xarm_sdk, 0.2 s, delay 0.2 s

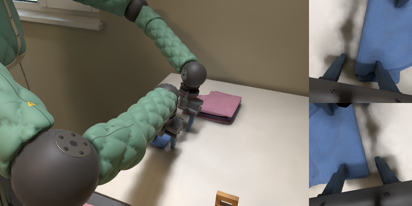R 632 39 22, -3 32 -95, 88 -43 -17, 61. L 687 149 21, -19 1 -98, -88 43 18, 61. Base. Camera 664 -806 622, -7 88 -47, 100 8 0
right.set_servo_cartesian([631.9, 39.1, 22.3, -169.8, -15.8, 61.1])
right.set_gripper_position(468)
left.set_servo_cartesian([686.9, 148.7, 20.9, 169.9, -4.0, -115.4])
left.set_gripper_position(469)
base.move(0.0, 0.0, 0.0)

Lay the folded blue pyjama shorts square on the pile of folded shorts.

right.set_servo_cartesian([631.7, 39.7, 19.6, -169.8, -15.7, 61.1])
left.set_servo_cartesian([686.2, 149.3, 18.1, 170.0, -4.0, -115.6])
base.move(-0.1, 0.1, 0.0)
